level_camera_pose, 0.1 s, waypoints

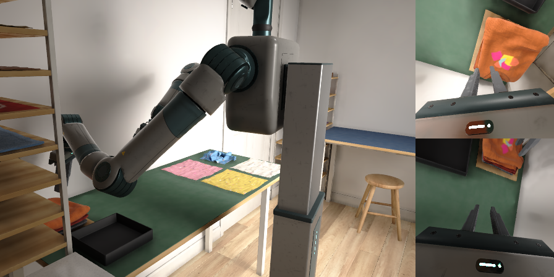R -298 455 1280, -44 89 -10, -77 -32 55, 34. L -542 476 1144, -26 96 14, -15 11 -98, 32. Base. Camera 1396, 1 24 97, 100 -2 0
R425614570456589490423468555034 L364619536474596514485511402032 B500500500

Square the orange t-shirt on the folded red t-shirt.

L352627546482597513456504410032
